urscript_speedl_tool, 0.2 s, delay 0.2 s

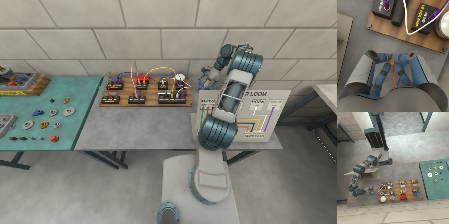R 240 624 618, -36 93 -11, 41 26 87, 17, tips 0 -17 156, 16 0 156, 0 19 157, -20 0 157. Base. Head 2 56. Camera 1536, 0 83 56, 100 0 0

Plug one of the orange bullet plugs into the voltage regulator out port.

speedl(in_tool([0.084, -0.118, -0.128, -0.21, -0.33, -0.06]), a=5)
rq_move(233)
set_thumb([0.000, 0.000, 0.000])
set_index([0.000, 0.000, 0.000])
set_middle([0.000, 0.000, 0.000])
set_ring([0.000, 0.000, 0.000])
set_base([0.000, 0.000, 0.00])
set_head([0.00, 0.00])
